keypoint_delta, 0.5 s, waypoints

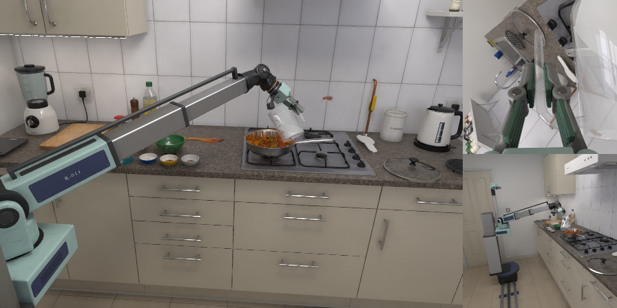R 298 403 1388, 78 63 -5, -48 65 59, 9. Base. Camera 692, 1 41 91, 100 -2 0

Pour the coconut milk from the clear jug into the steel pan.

R473510531515466482529461465 B500500500
